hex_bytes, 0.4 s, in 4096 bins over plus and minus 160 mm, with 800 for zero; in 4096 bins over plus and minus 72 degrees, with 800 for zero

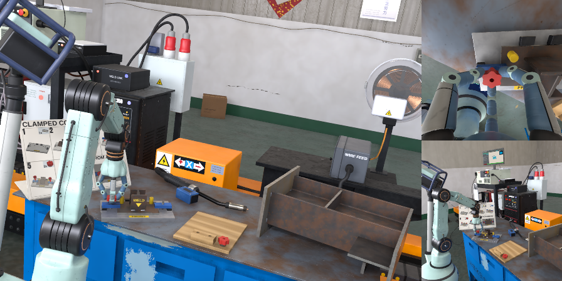R -278 663 1501, -1 100 0, 95 1 -30, 31, tips 0 -23 146, 21 11 146, -20 12 146. Base. Camera 1624, 3 26 96, 99 -13 0

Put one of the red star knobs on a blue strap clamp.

7FE7F780280080BD49E36800800800800800800800800800800800800
